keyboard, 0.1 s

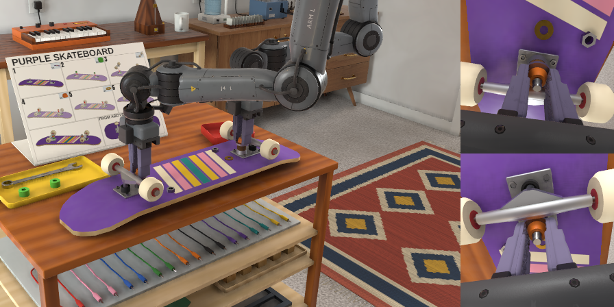R 59 580 1423, 0 100 0, 67 0 -75, 23. L -187 580 1203, 0 100 0, 67 0 -75, 23. Base. Camera 1411, 2 40 91, 100 -4 0

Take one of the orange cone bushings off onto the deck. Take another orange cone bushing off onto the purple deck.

R> d1 r11 s5 x23 L> r11 w4 x23
